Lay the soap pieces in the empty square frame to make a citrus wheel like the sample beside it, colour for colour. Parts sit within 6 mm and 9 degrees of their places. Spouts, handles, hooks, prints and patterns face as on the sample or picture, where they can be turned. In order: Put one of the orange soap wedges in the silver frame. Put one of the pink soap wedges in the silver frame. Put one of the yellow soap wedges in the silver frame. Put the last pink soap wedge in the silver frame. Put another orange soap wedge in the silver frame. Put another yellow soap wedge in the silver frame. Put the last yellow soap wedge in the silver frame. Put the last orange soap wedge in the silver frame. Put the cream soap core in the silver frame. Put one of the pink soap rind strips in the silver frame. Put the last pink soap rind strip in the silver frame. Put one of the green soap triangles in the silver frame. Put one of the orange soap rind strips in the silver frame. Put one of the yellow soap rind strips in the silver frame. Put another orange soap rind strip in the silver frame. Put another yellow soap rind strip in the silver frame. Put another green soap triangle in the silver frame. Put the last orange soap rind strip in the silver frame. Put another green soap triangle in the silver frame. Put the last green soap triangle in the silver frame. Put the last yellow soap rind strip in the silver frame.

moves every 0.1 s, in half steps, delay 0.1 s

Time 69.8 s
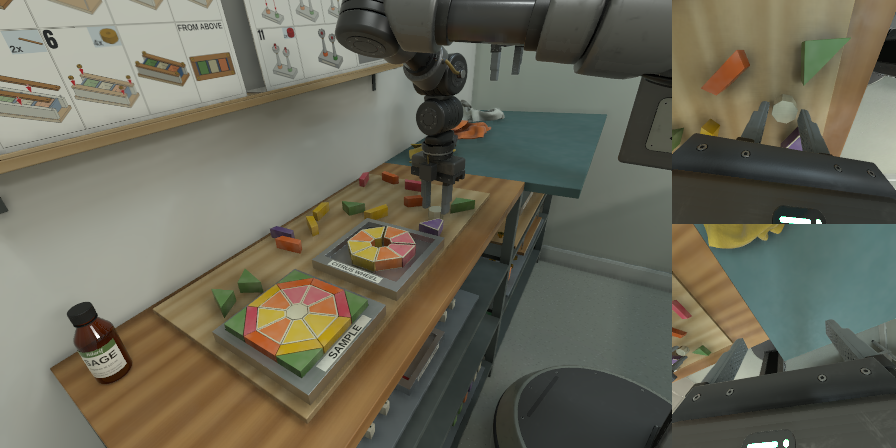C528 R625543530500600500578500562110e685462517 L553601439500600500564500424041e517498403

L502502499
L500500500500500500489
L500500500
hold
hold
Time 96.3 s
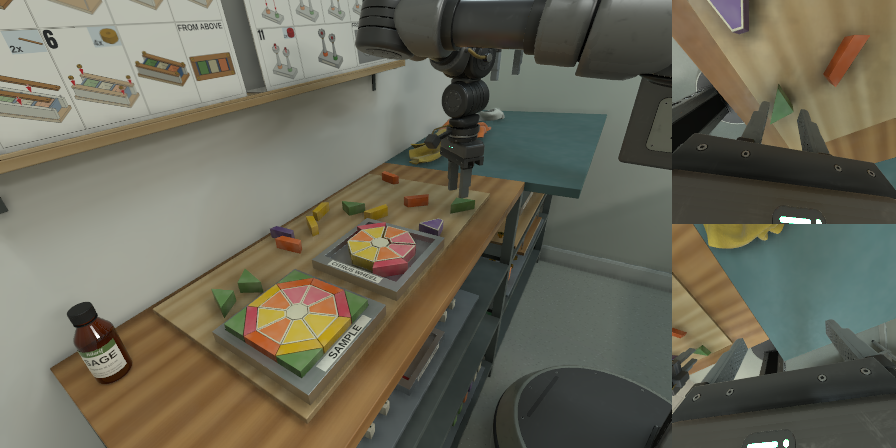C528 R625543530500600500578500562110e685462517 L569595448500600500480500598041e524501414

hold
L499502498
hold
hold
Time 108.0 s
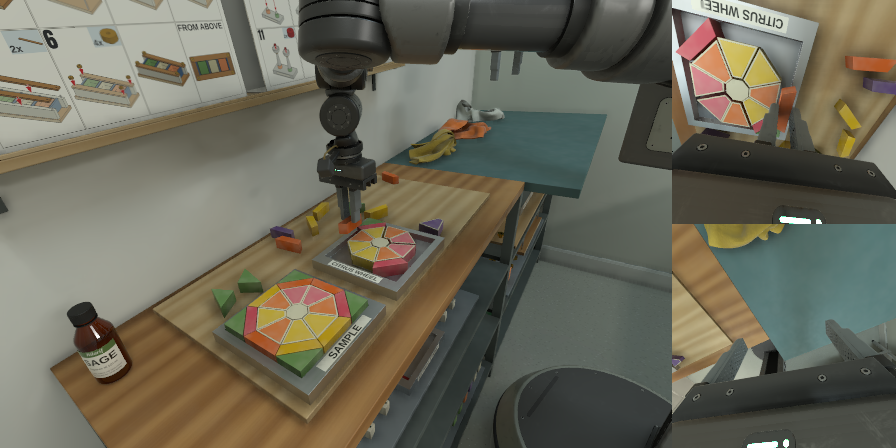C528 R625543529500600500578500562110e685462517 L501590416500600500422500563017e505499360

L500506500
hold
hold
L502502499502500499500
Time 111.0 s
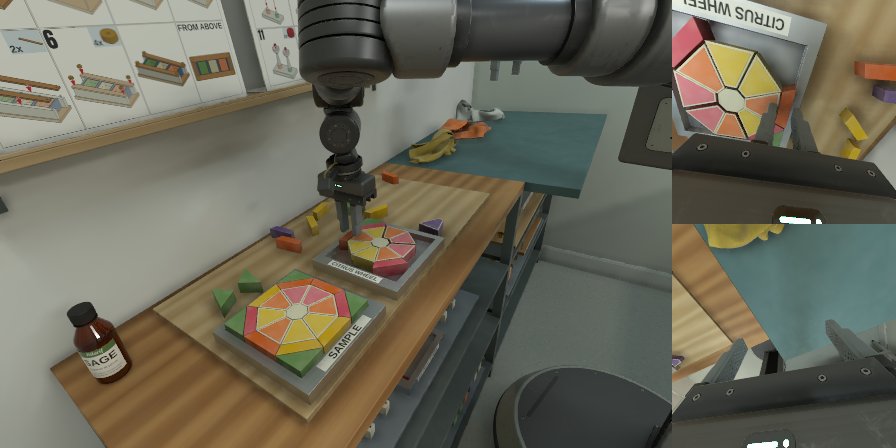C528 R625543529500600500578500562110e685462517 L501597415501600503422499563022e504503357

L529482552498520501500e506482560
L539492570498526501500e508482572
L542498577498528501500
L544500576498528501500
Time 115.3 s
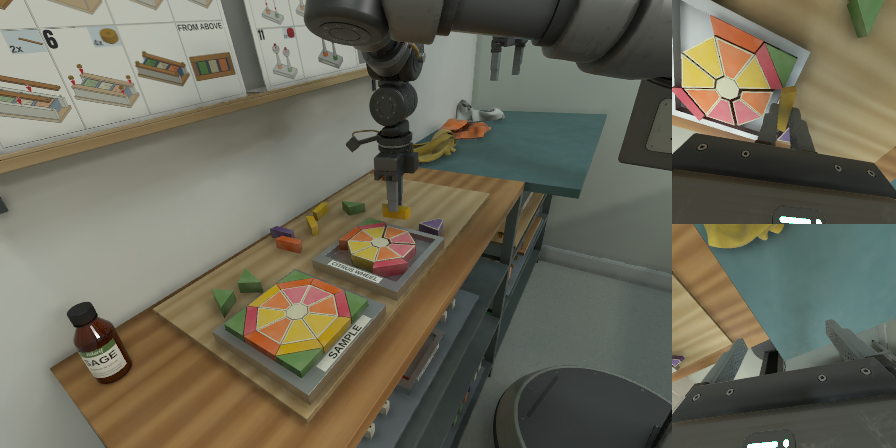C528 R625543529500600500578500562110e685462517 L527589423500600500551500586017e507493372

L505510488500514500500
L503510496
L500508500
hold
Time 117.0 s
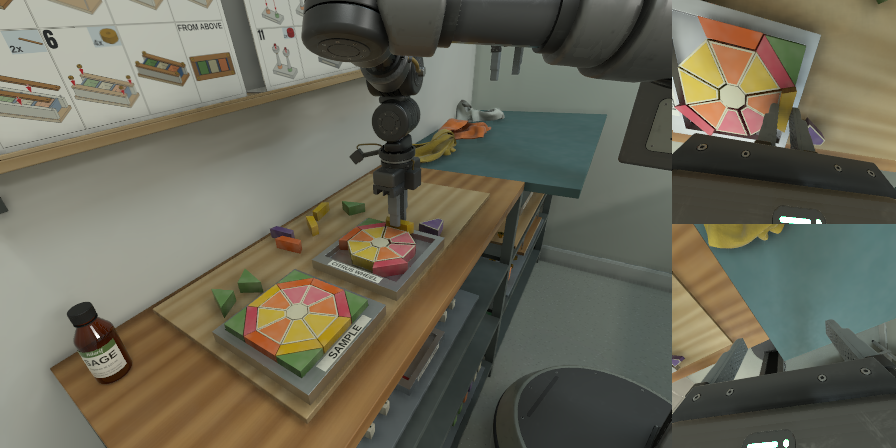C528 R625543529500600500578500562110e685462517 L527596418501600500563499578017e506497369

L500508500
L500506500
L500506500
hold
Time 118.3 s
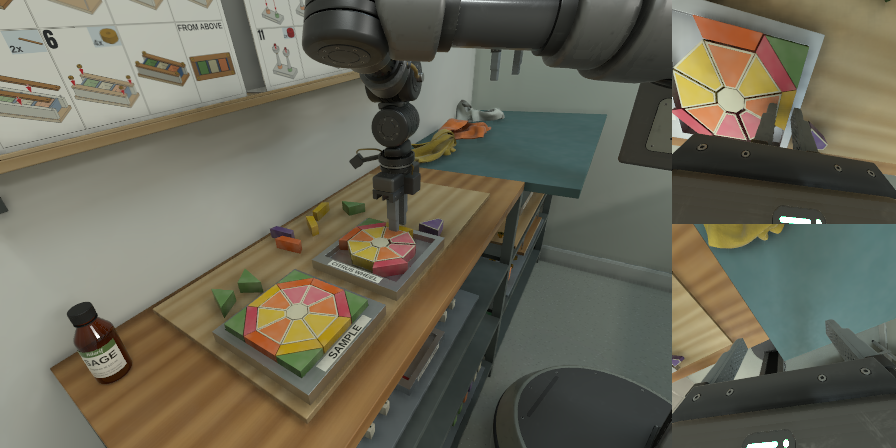C528 R625543529500600500578500562110e685462517 L527598418501600500563500578022e506498369

L504474543504504503500
L506478576507508505504e516478561
L509488604508512507500
L512498618508512507500
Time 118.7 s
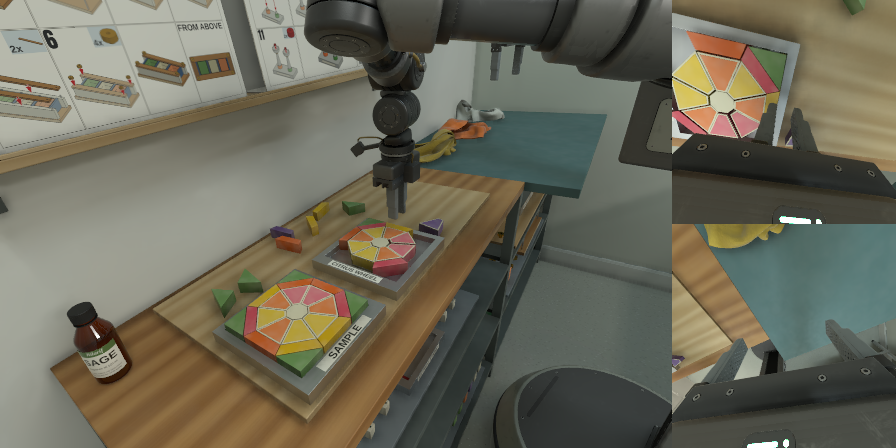C528 R625543529500600500578500562110e685462517 L527593426499600503565499576022e507495375

L512502620508512507500
L510500619509512509500
L512498618509514509500
L512498620511514508500
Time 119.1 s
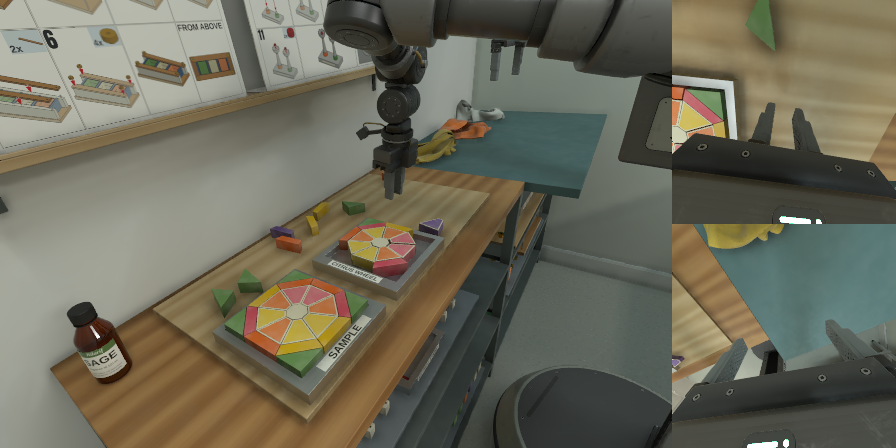C528 R625543530500600500578500562110e685462517 L529593451494599508572499570026e514495395

L512500618511512508500
L510500619510512511500e555506580
L509500622510514511500e562508581
L509502617509514509500e564514575
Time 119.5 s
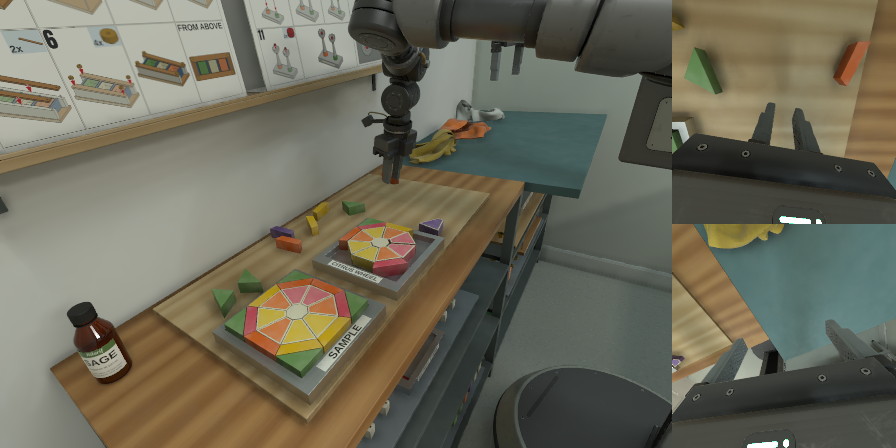C528 R625543529500600500578500562110e685462517 L532593476489598516578499562026e524497413

L510504610510512506500
L507508591508510507500
L504510563507506505500
L501510538505504504500
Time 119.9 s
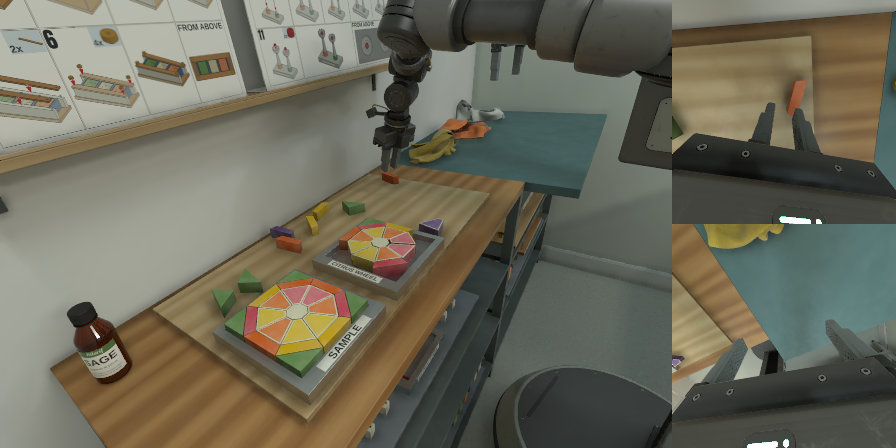C528 R625543530500600500578500562110e685462517 L533593497486597522583499556026e537501428

L498506514
L498504501
L499502498
hold
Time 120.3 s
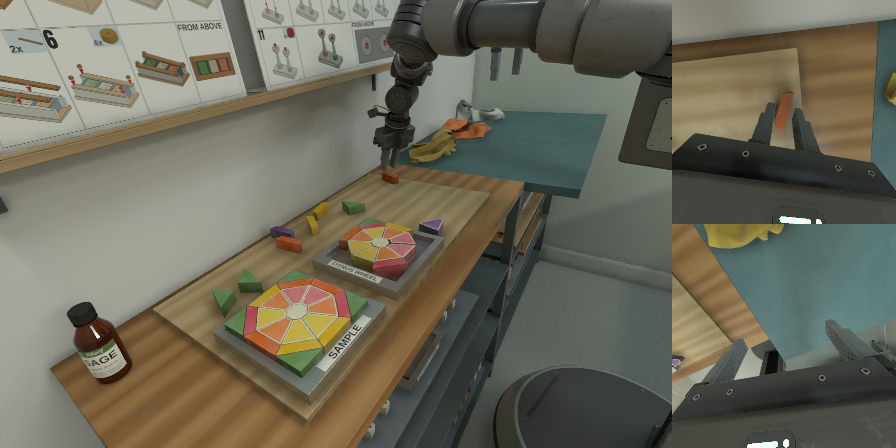C528 R625543530500600500578500562110e685462517 L534595504484596524585500553026e540503431

hold
hold
L500512500
L499522503
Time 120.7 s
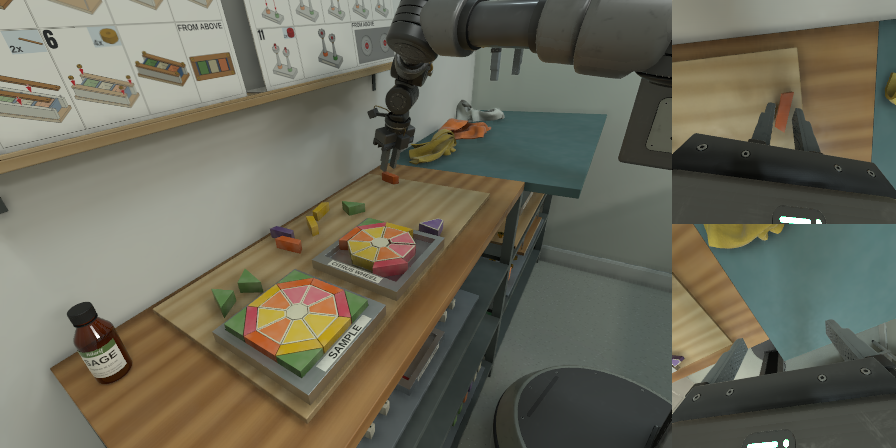C528 R625543530500600500578500562110e685462517 L534596504484596525584500554026e540504431

L499524503
L501516502
L500508500
hold
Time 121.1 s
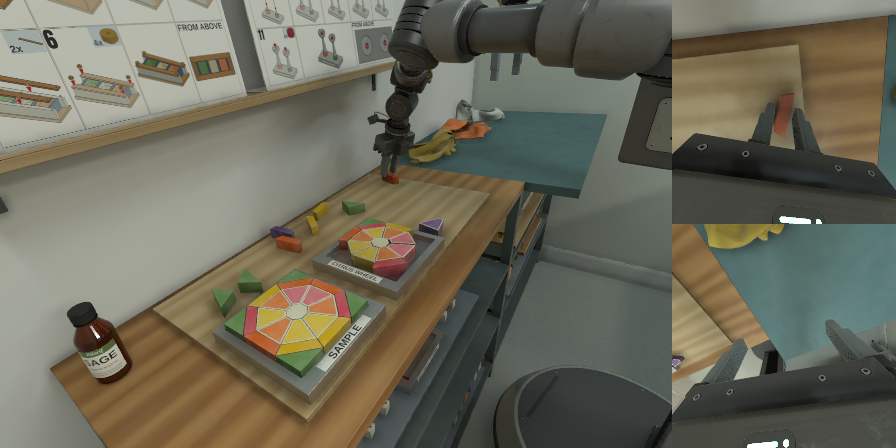C528 R625543530500600500578500562110e685462517 L534600504484596524584500554026e541507432

L500500500
L500500500500500500488
hold
hold
hold
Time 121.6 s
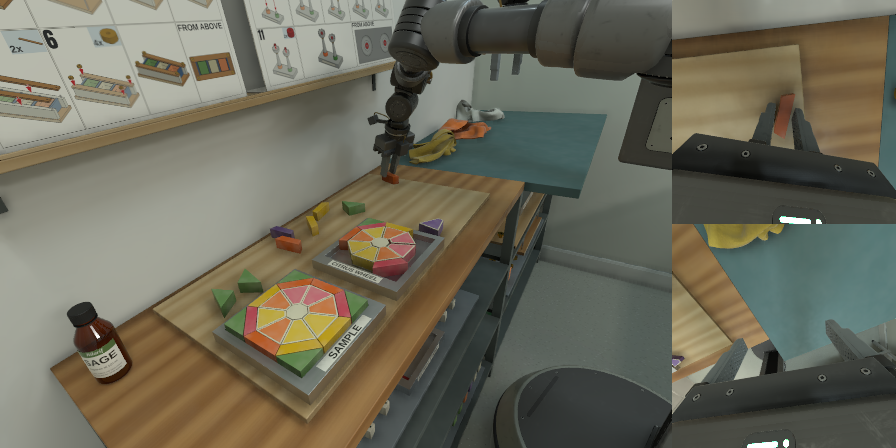C528 R625543530500600500578500562110e685462517 L534600505484596524584500554018e541507432

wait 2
L502490499
L502476499
L499460498
L499452494
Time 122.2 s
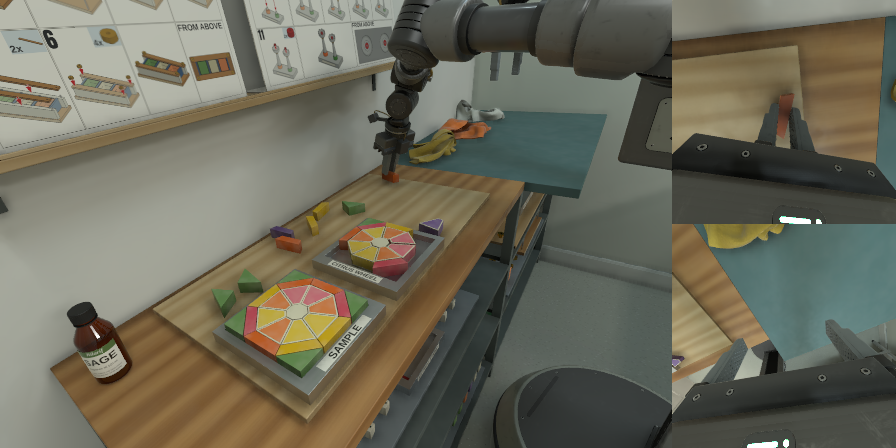C528 R625543530500600500578500562110e685462517 L534598505484596525584500554016e541505432

L501456475500504500500
L501468450500508500500
L499484420499510498500
L499494402499512498500
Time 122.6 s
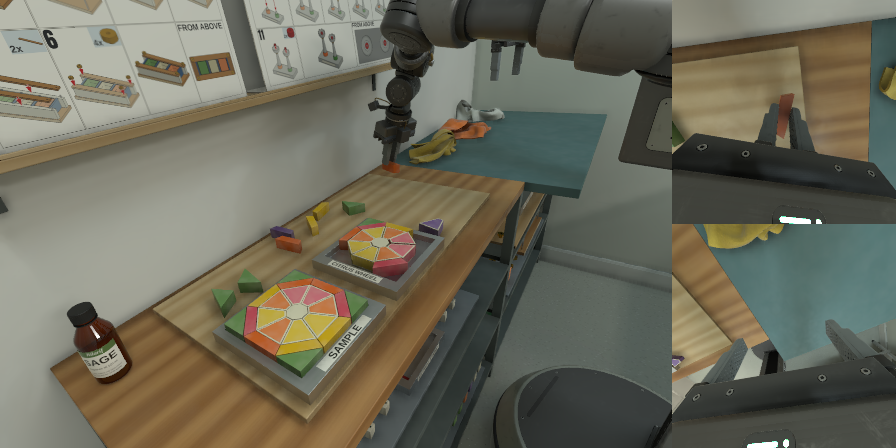C528 R625543530500600500578500562110e685462517 L534590499485596525586500551016e536498426

L499500397500514500500e436476420
L500500396500514500500e443478421
L502500395499514498500e446486418
L502500395499514498500e453486418
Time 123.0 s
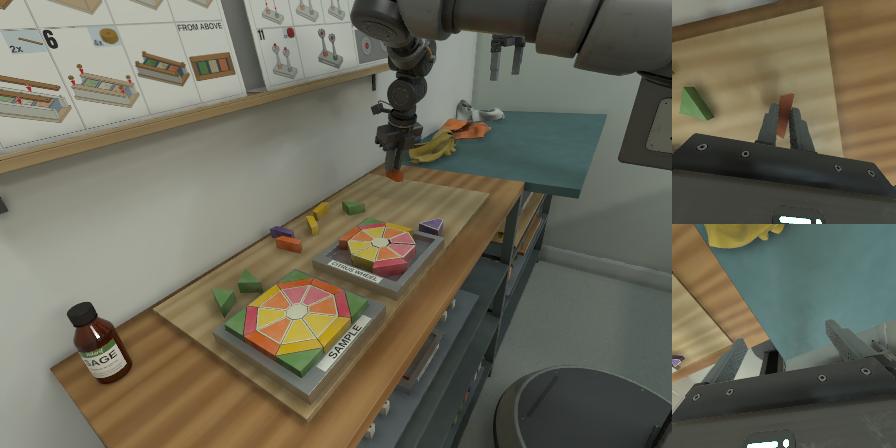C528 R625543529500600500578500562110e685462517 L534589478487595527590500543016e522493410

L499502394499514498500
L499500394500514500500
L499500394500514500500
L500500396497514499500
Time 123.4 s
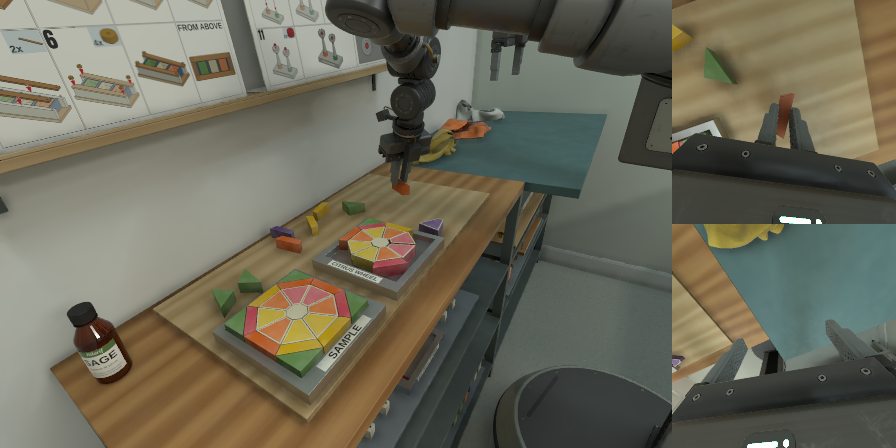C528 R625543530500600500578500562110e685462517 L534589456490595528594500533016e513491392

L500500396497514499500
L500502396500514500500e473524395
L500502396500514500500e477528386
L499502394500514500500
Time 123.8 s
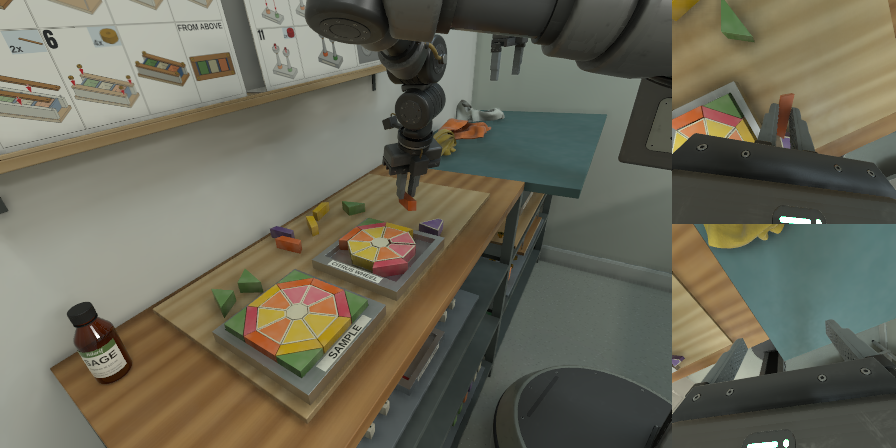C528 R625543530500600500578500562110e685462517 L535589434493596529597500523016e507493371

L500500401498512501500
L501500414497512499500
L502504434499510498500
L501508454500506500500
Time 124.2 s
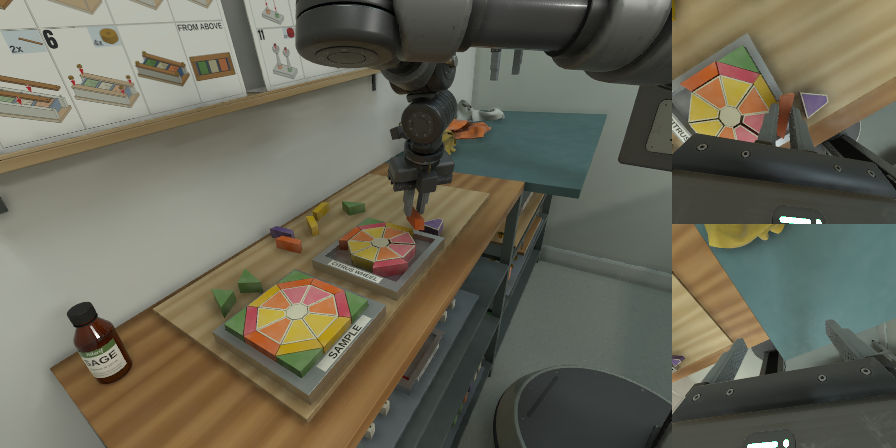C528 R625543529500600500578500562110e685462517 L535589414496596529599500514016e505498348

L500510478
L499510494
L500508500e499512503
Le499514498
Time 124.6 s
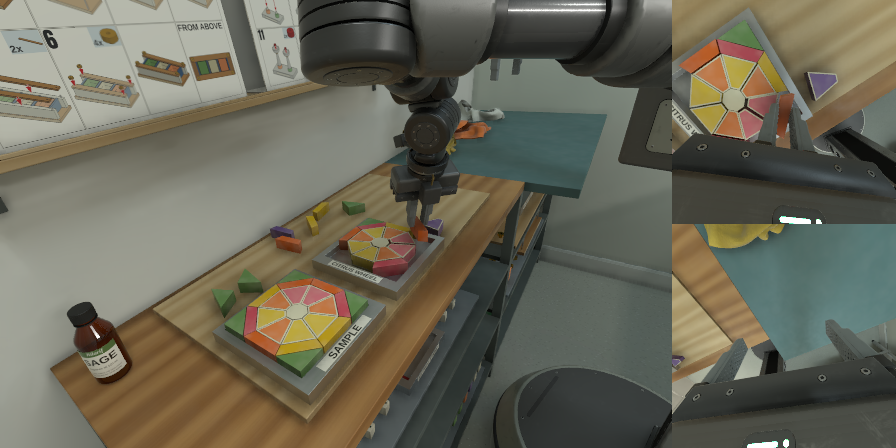C528 R625543529500600500578500562110e685462517 L535591407497596529599500511016e506501340

L500502500
hold
hold
hold
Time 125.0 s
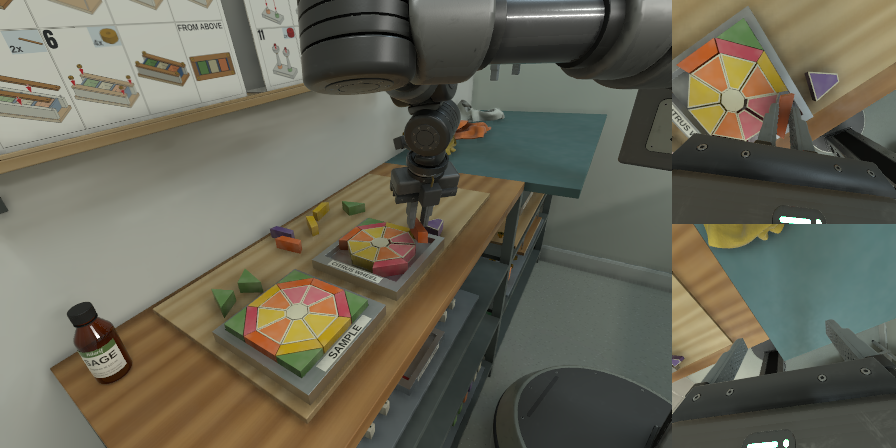C528 R625543529500600500578500562110e685462517 L535591407497596529599500511016e506503339

hold
L500502500507500501500
L501506497515498503500
L502508495519496502500
L501508497513498503500
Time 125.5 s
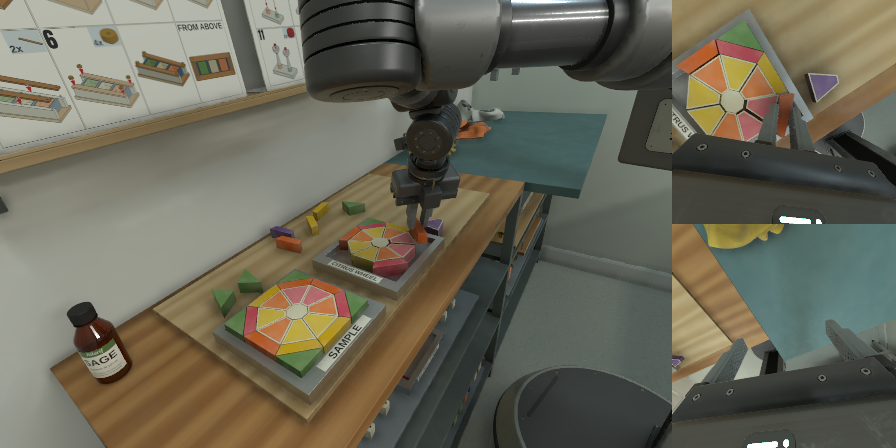C528 R625543530500600500578500562110e685462517 L535592408495594534599500512016e506505336

L500508500
L498508501
L494506501
L491504500
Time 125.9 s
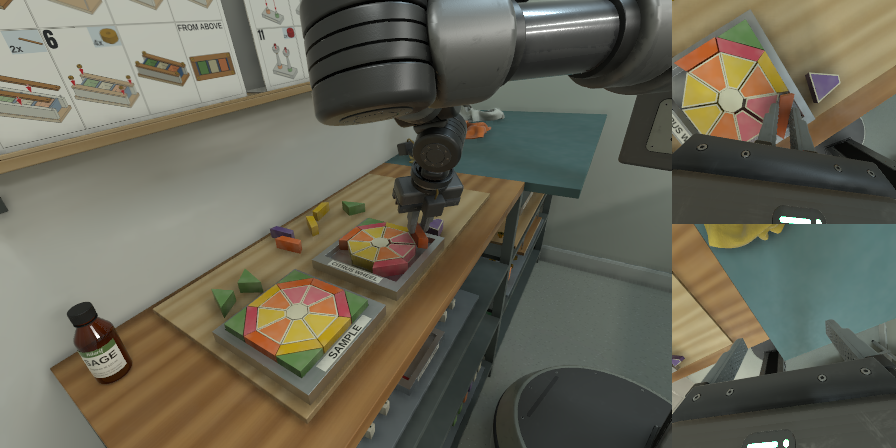C528 R625543529500600500578500562110e685462517 L535594407494592539599501513016e507508331

L493504499
L497506499
L500510500
L500508500
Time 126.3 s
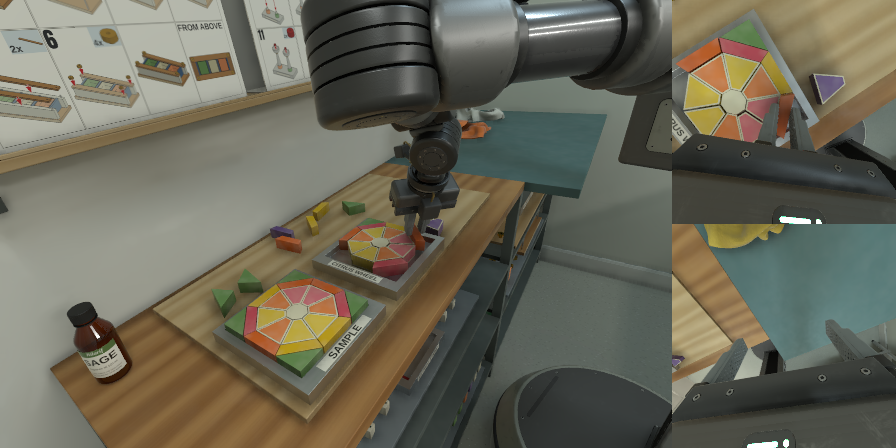C528 R625543529500600500578500562110e685462517 L533595407494592539599501513016e508509330

L500506500
hold
L500502500
L500502500
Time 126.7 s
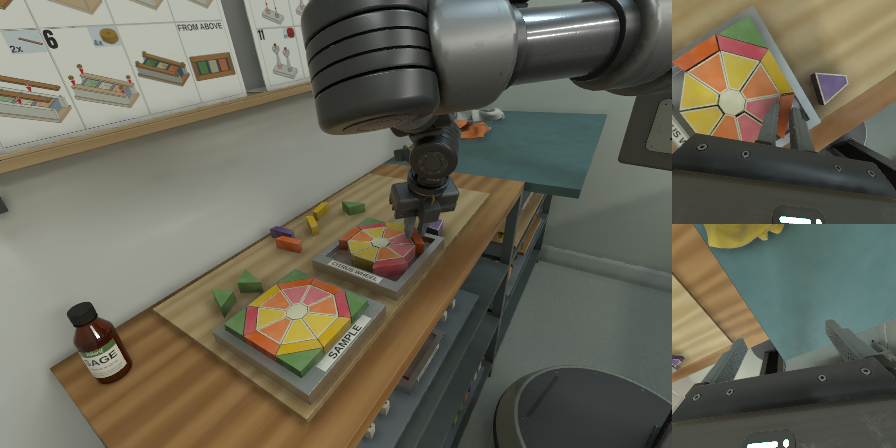C528 R625543530500600500578500562110e685462517 L533596407494592539599501513016e508510330

hold
hold
hold
L502500499500500500505
hold
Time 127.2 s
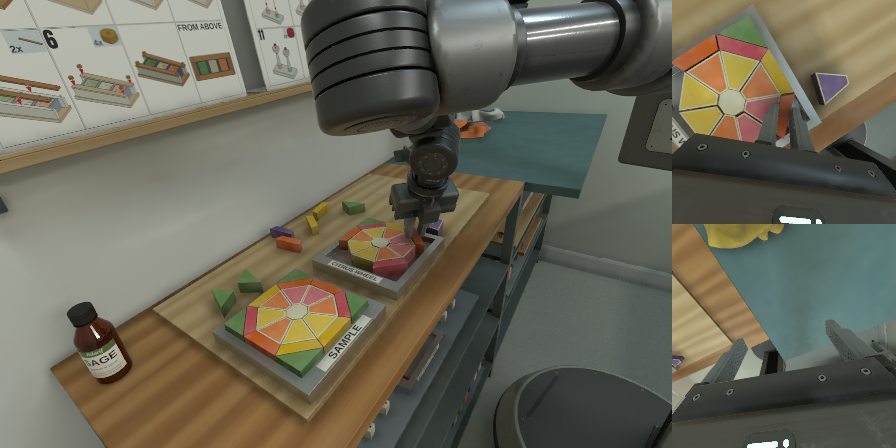C528 R625543529500600500578500562110e685462517 L533597407494592539599501513016e508510330

hold
hold
L500496500
L500488500
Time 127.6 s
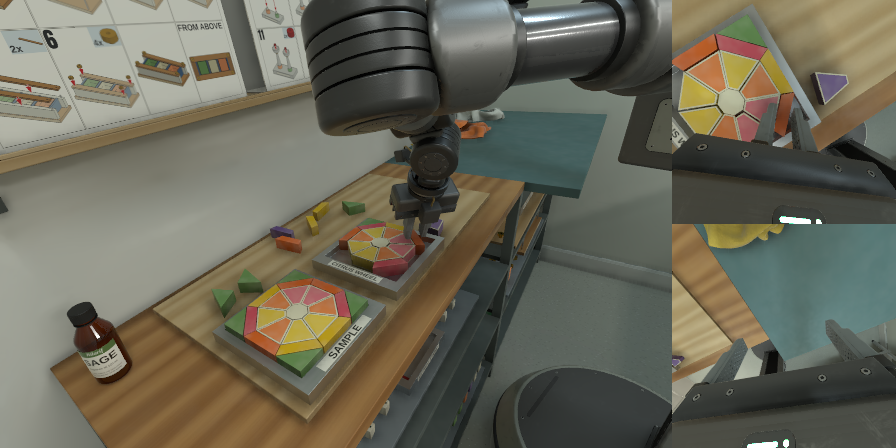C528 R625543529500600500578500562110e685462517 L533597407494592539599501513021e508510330

L488480506502498499500
L467476519
L445482533504496500504
L426492548505494502500
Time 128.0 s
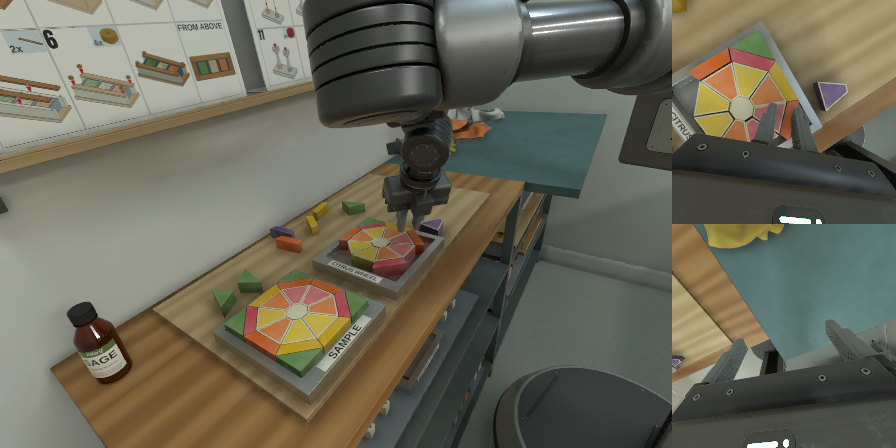C528 R625543529500600500578500562110e685462517 L529593410494592540599500514021e508509329

L415498553505494502500e496492518
L411500555507494501500
L410498553507494501500
L412500552507494501500
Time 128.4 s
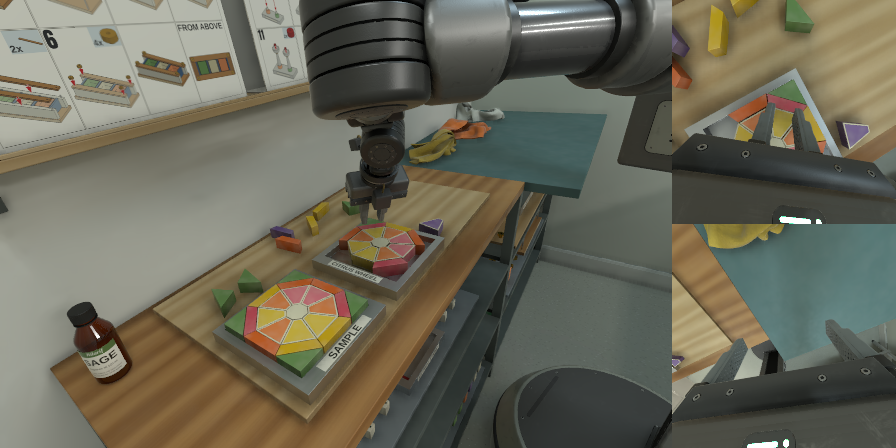C528 R625543530500600500578500562110e685463517 L511592421492590544598500518025e507508333

L412500552505492502500
L410500553506492503500
L415502553508494503500e493498547
L421506548505494502500
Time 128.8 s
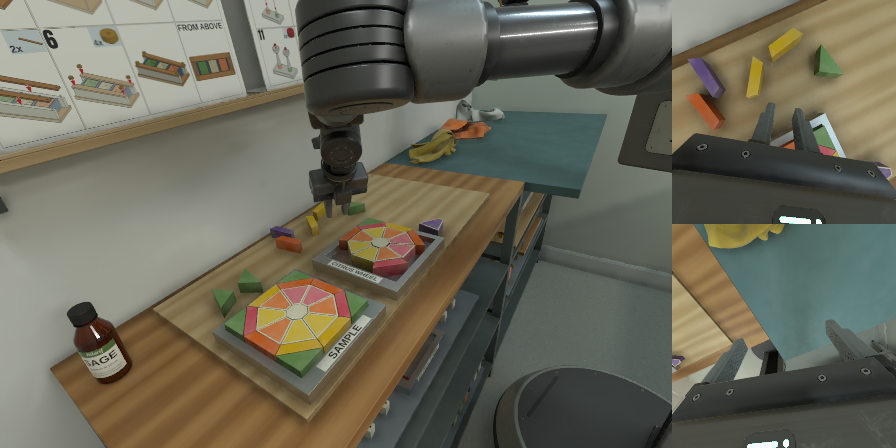C528 R625543529500600500578500562110e685463517 L494592430489588547597500523025e505508341

L434508539505494502500
L454512528
L471510517503498501500
L489506506
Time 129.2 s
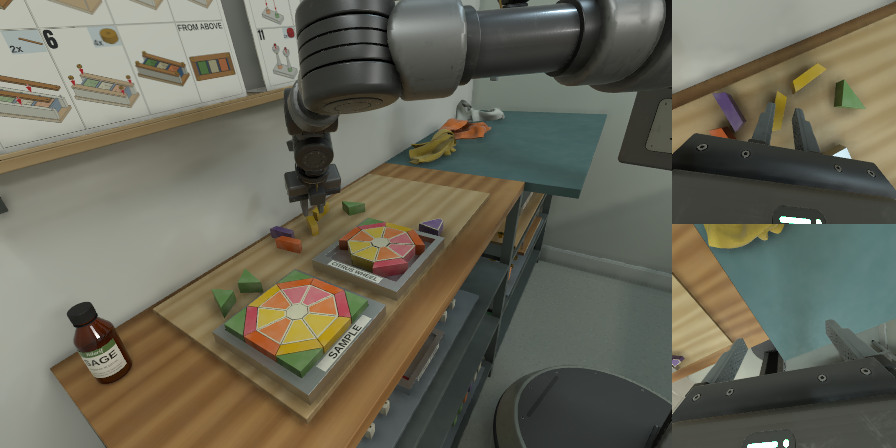C528 R625543530500600500578500562110e685462517 L480594439487586549597500526025e504509349

L498502501
hold
hold
hold
L500512500
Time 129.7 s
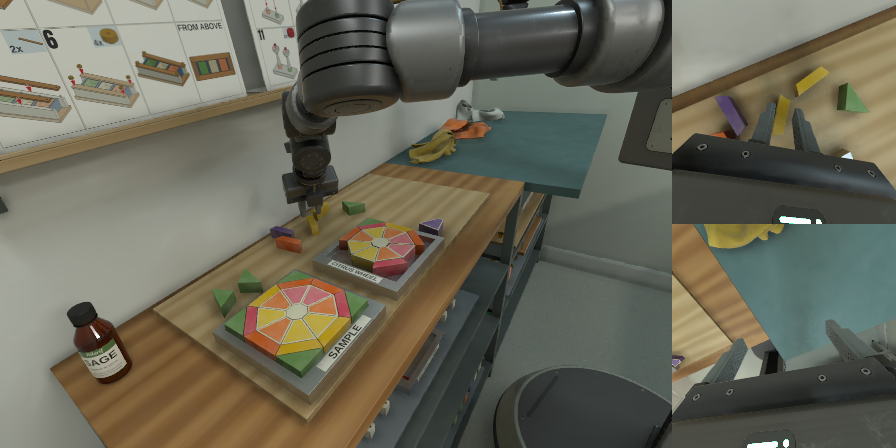C528 R625543529500600500578500562110e685462517 L479595440487586550596500526025e504510351

L500524500
L500524500
L498514501
L500508500
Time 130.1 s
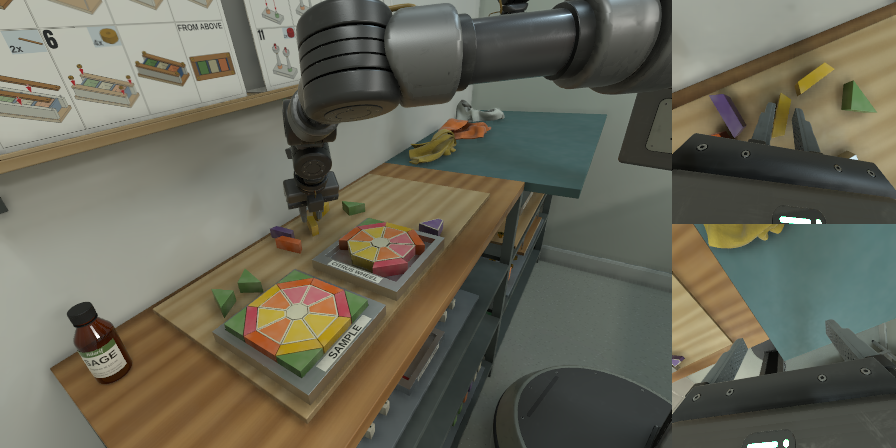C528 R625543529500600500578500562110e685462517 L479599440487586550596500526025e504511351

hold
hold
L500498500500500500489
hold
L500500500
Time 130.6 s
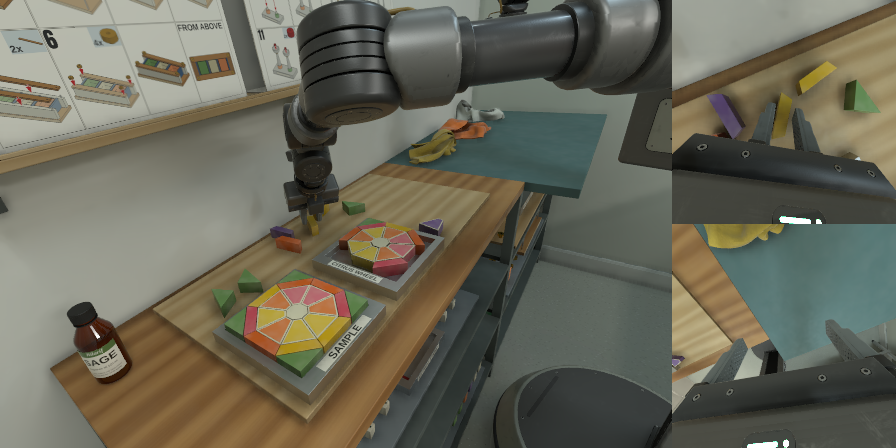C528 R625543529500600500578500562110e685462517 L479600440487586550596500526025e504512352

hold
hold
hold
L500490500
L500478500
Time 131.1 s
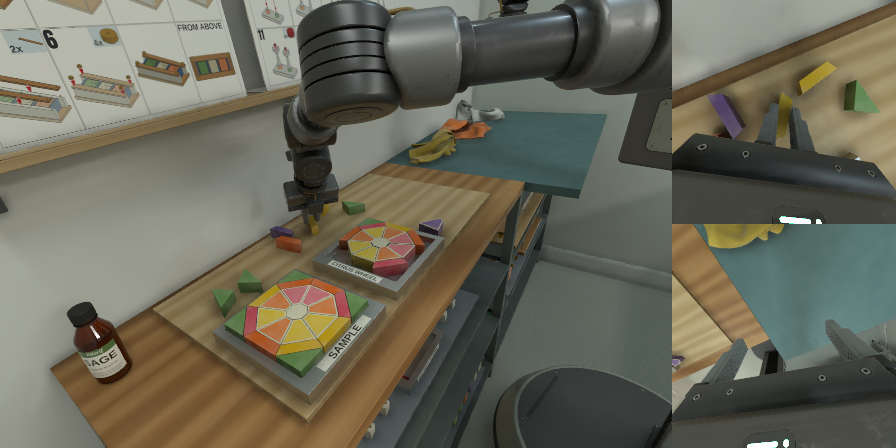C528 R625543529500600500578500562110e685462517 L479600440487586550596500526017e504512352

L500460500
L503452496
L511454478500504500500
L523466454500506500500
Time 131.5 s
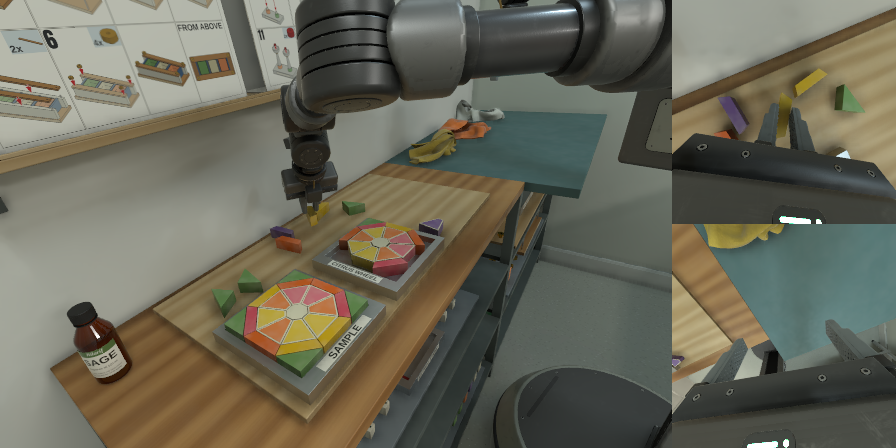C528 R625543530500600500578500562110e685462517 L479592439487586550597500526017e504509350

L534482431500508500500
L540494416500510500500
L545500409500510500500
L545500409500510500500e529504404
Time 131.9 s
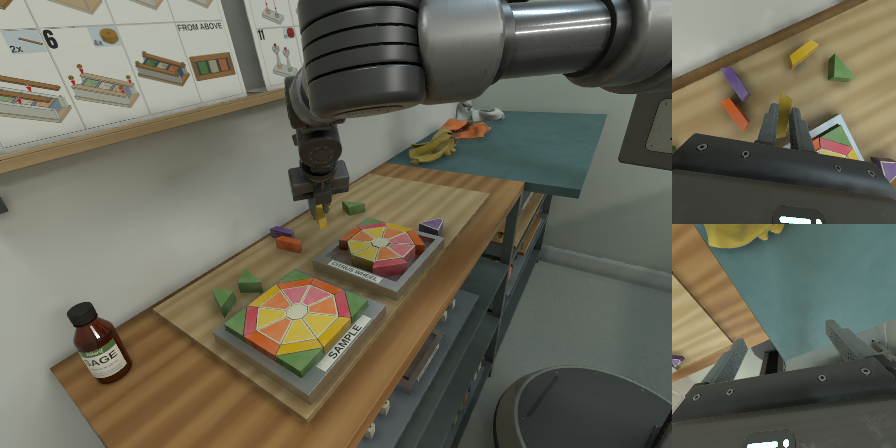C528 R625543529500600500578500562110e685462517 L485588427489586550598500521017e506508335

L544500416500512500500
L540502425499510498500
L530506441499508498500
L520508460
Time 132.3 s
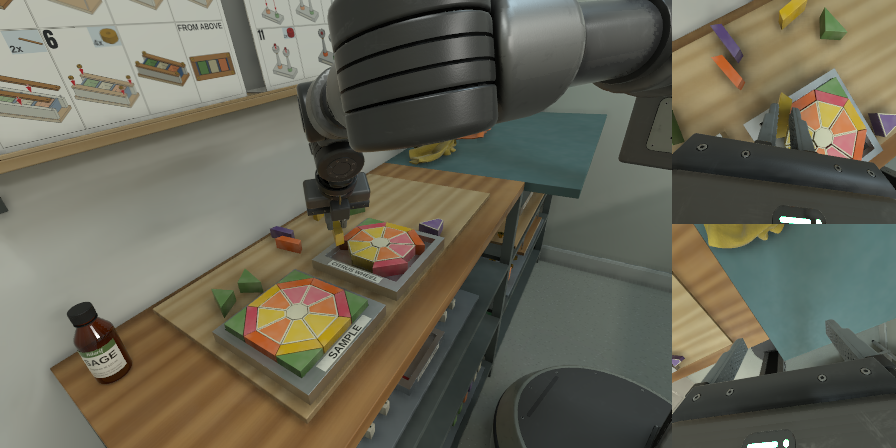C528 R625543529500600500578500562110e685462517 L495588407493586551599500513017e513510316

L510512479
L503512494
hold
L499502503500502500500
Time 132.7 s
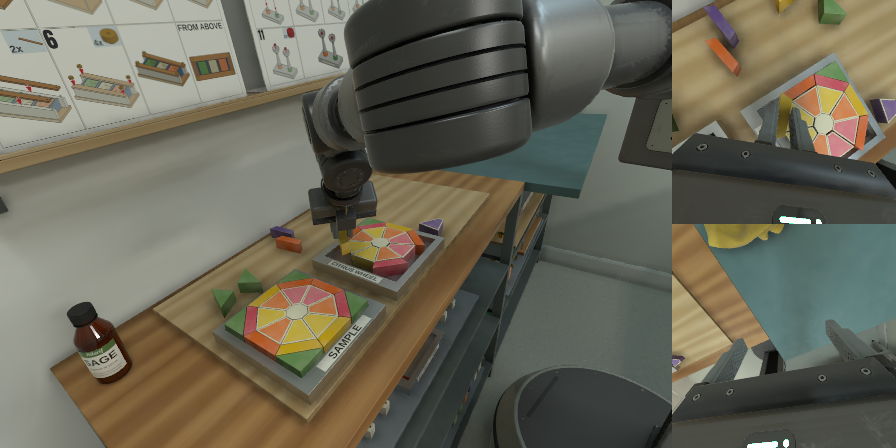C528 R625543529500600500578500562110e685462517 L497591403494586551599500512017e516512311

hold
hold
hold
L500502500
L499506498500498500500
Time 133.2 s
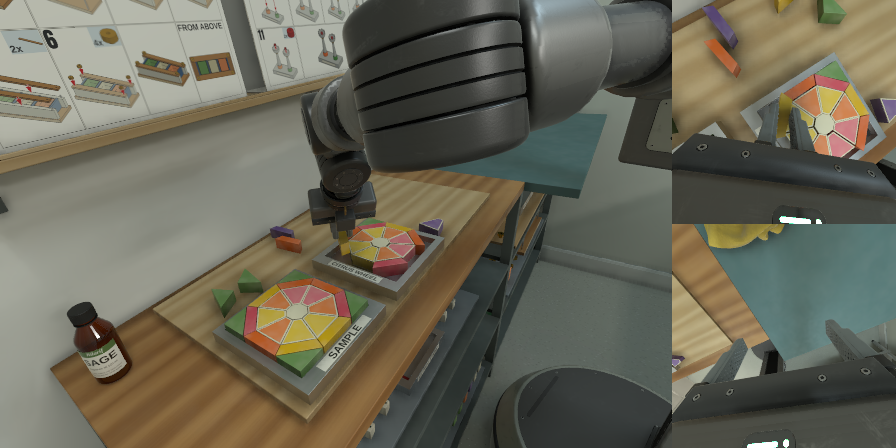C528 R625543529500600500578500562110e685462517 L497591404494586551599500511017e516512311

L499508498
L500510500
L503510501
L503508501
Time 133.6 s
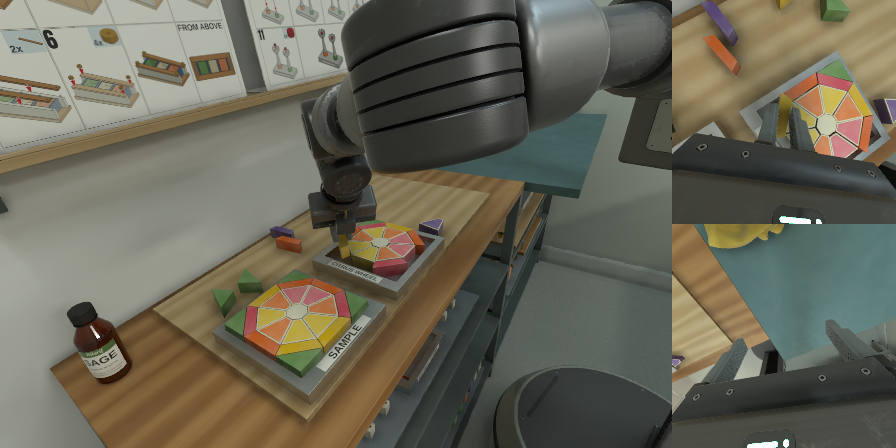C528 R625543529500600500578500562110e685462517 L497593403494586551599500512017e515512311

L503504501
L503504501
L503506501
L503508501
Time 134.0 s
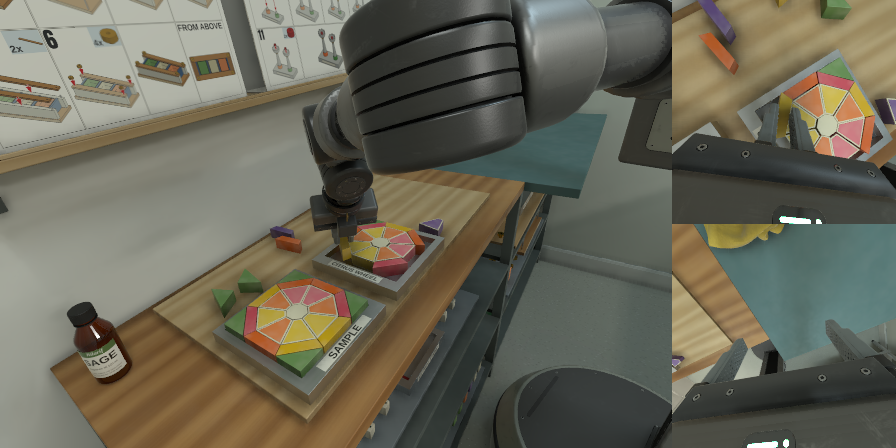C528 R625543529500600500578500562110e685462517 L497594404494586551599500512017e515512312

L500508500
L500508500
L500506500
L500504500
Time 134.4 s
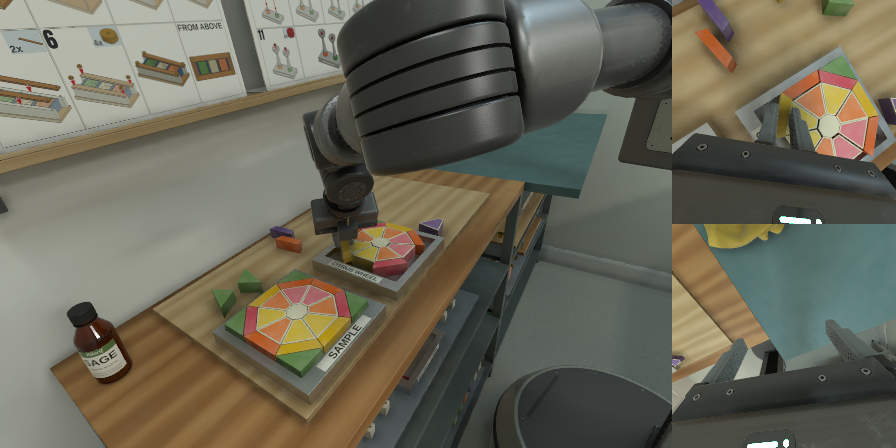C528 R625543529500600500578500562110e685462517 L497596404494586551599500512017e515512312

L500504500
hold
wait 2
L502498499500500500505
hold
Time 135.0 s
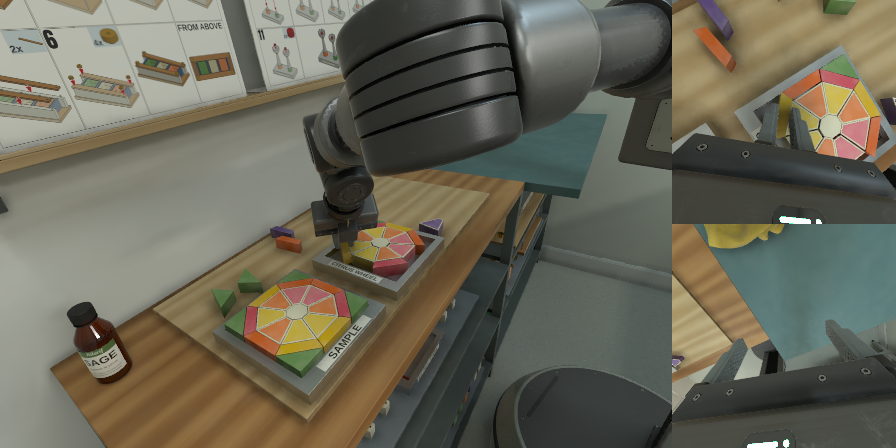C528 R625543529500600500578500562110e685462517 L497597404494586551599500512017e515513312

hold
L500500500
L500496500
L500490500
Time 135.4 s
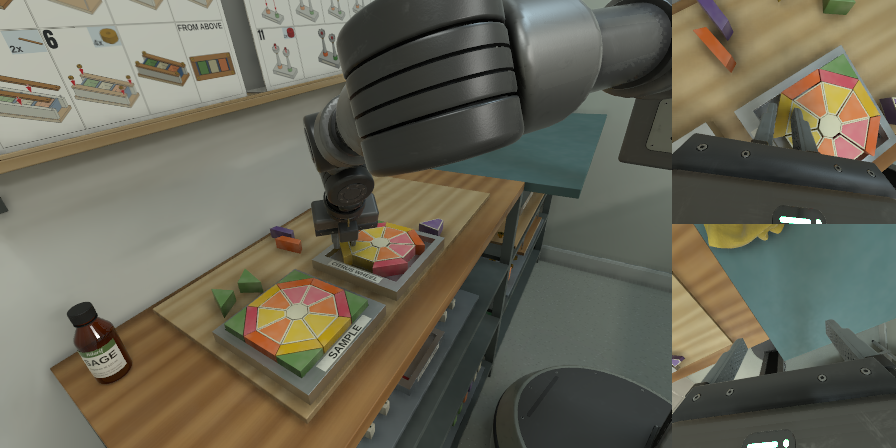C528 R625543529500600500578500562110e685462517 L497596404494586551599500512022e515513312

L488484495497496499500
L465482489495488498500
L441486481492480497519
L421494473489472497500
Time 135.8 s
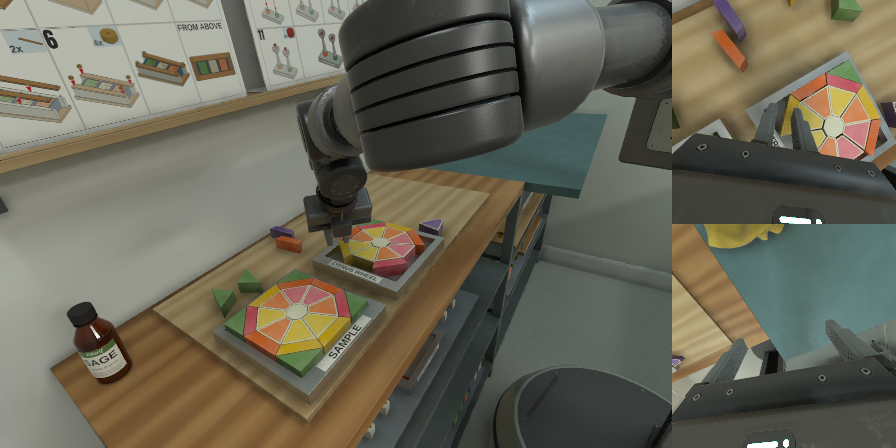C528 R625543529500600500578500562110e685462517 L493593402492587549598499518022e515512312

L407500469488468495500
L405500468487468493500
Re500500500 L406500467487468496500e483484541
L405500468487468496500
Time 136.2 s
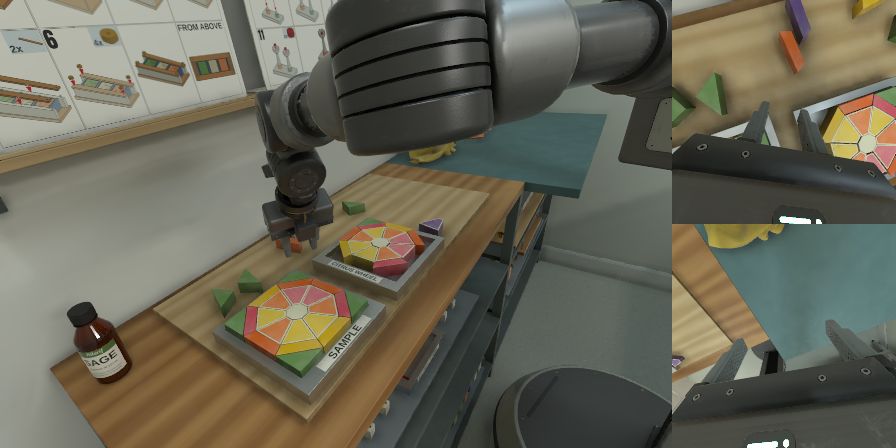C528 R625543529500600500578500562110e685462517 L476593396487591540593497536041e513511316

L407502469487468496500
L416506472487470496500
L429508476489476497500
L450510481493482499500
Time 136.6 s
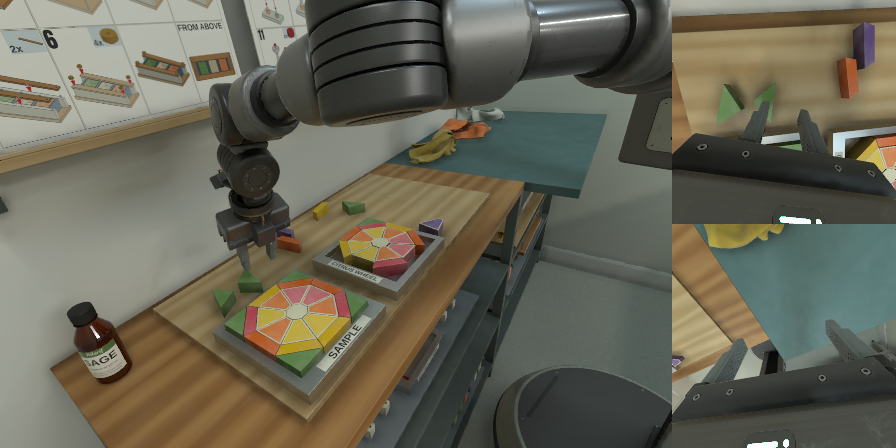C528 R625543529500600500578500562110e685462517 L455594389483595527581498559041e509508327

L471510488496490500500
L488508495
L498504501498500501500
hold
